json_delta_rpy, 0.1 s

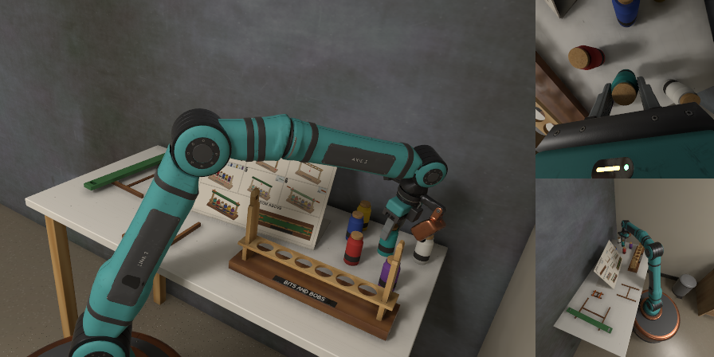R 624 -515 110, 6 19 -98, 97 -26 1, 43. Camera -428 -718 735, 78 45 -44, 54 -84 10

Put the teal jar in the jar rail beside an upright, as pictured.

{"arm": {"position": {"x": -13.2, "y": 6.7, "z": 16.9}, "rotation": {"roll": 0.1, "pitch": 0.2, "yaw": -0.6}, "grip": 0.30}}
